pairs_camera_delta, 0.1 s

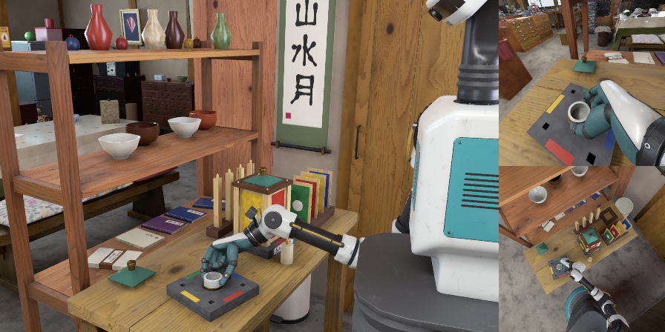R -93 288 1147, -35 88 -32, -85 -15 50, 28, tips 16 17 125, 14 74 125, 6 45 63, -11 43 55, -22 42 51. Base. Camera 640, 1 -96 -27

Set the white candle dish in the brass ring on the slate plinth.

position x=+0 y=-2 z=+0 rotation rx=+0.0 ry=+0.0 rz=-0.1 grip=+1 thumb thumb_x=+0 thumb_y=-2 thumb_z=+0 index index_x=+0 index_y=+2 index_z=+0 middle middle_x=+0 middle_y=+0 middle_z=+0 ring ring_x=+0 ring_y=+0 ring_z=+0 little little_x=+0 little_y=+0 little_z=+0 | base forward=+0 left=+0 turn_left=+0.0
